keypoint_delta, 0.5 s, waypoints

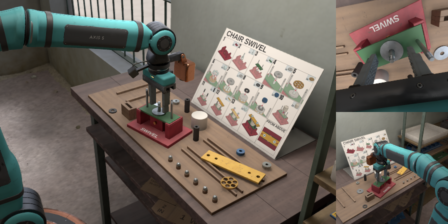R -26 650 1118, 0 100 0, -62 0 79, 56. Camera 757, 0 52 86, 100 0 0

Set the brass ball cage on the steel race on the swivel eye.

R536417451500499499501499500
